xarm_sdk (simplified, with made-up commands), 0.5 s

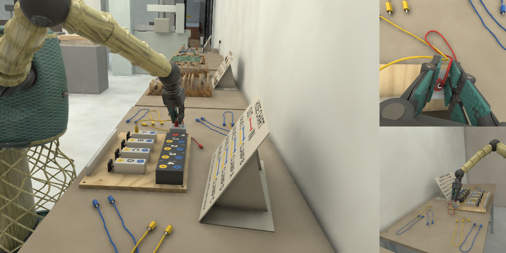R 716 -125 108, 14 47 -87, 95 -30 -1, 17. Base. Camera 747 -1374 501, 2 94 -33, 100 -1 3
arm.set_servo_cartesian([715.6, -124.8, 107.9, -179.5, -29.4, 72.5])
arm.set_gripper_position(128)
base.move(0.0, 0.0, 0.0)

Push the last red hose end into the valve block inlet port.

arm.set_servo_cartesian([713.6, -130.7, 119.7, -179.4, -29.5, 72.5])
arm.set_gripper_position(228)
